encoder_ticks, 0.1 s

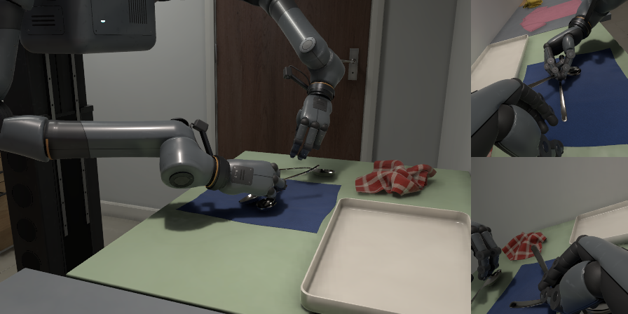R joints -13 18 -33 108 43 -22 30, 456 16 41, 7 87 -48, 100 -4 8, 0, tips 16 42 122, 24 51 125, 6 49 123, -14 43 57. L joints 69 68 -95 103 126 -39 -42, 471 169 74, -32 -4 -95, -34 94 7, 19, tips 17 -29 124, 25 -65 124, 6 -64 124, -13 -40 67. Torso joints 726. Base. Camera 715 -835 333, -36 90 -26, 93 37 0
1901,2249,1667,3279,2538,1800,2389,0,16,42,122,24,51,125,6,49,123,-14,43,57,2838,2827,972,3216,3478,1601,1575,19,17,-29,124,25,-65,124,6,-64,124,-13,-40,67,726,0,0,2048

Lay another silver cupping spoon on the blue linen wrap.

1901,2250,1667,3279,2539,1801,2389,0,18,51,119,24,45,123,6,46,122,-13,43,57,2772,2804,1055,3111,3585,1473,1420,19,16,-29,124,25,-64,124,6,-64,124,-13,-40,66,726,0,0,2048
